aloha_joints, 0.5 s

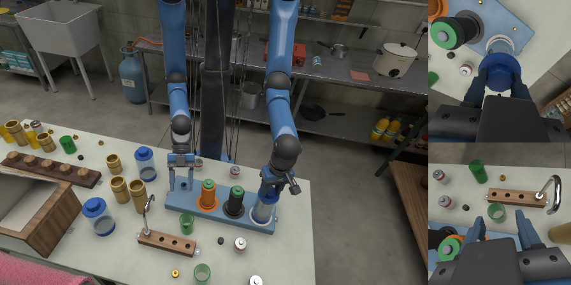R joints -3 -1 99 -5 -53 7, 592 -208 193, 71 -4 -70, -5 -100 0, 54. L joints -11 39 56 0 -95 -165, 646 101 212, 0 0 -100, -6 100 0, 43. Torso joints 841. Base. Camera 1099 -192 925, -70 12 -70, 12 99 6
[-0.200, 0.680, 0.975, 0.000, -1.652, -2.883, 0.46, -0.048, -0.013, 1.725, -0.093, -0.920, 0.126, 0.57, 0.841, 0.000, 0.000, 0.000]

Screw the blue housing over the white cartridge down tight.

[-0.200, 0.675, 0.982, 0.000, -1.653, -2.921, 0.56, -0.048, -0.013, 1.725, -0.093, -0.920, 0.126, 0.57, 0.841, 0.000, 0.000, 0.000]
